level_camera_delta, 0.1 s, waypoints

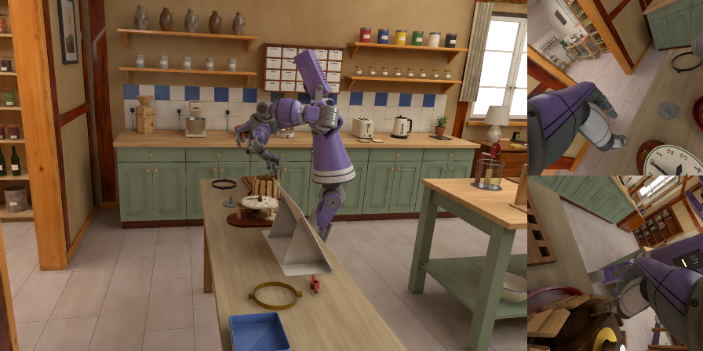R 94 628 2233, 28 93 -23, 74 -6 67, 0, tips 16 37 124, 16 56 125, 6 45 63, -10 43 55. L -73 406 1917, 0 100 0, 92 0 -39, 21, tips 15 -22 124, 15 -72 125, 6 -43 74, -10 -40 66. Base. Camera 779, 1 27 96, 100 -5 0

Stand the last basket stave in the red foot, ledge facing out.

R500501500t502511496i502489496m500500500r500500500 L499500501500501500501t500500500i500500500m500500499r500500499 B500500500
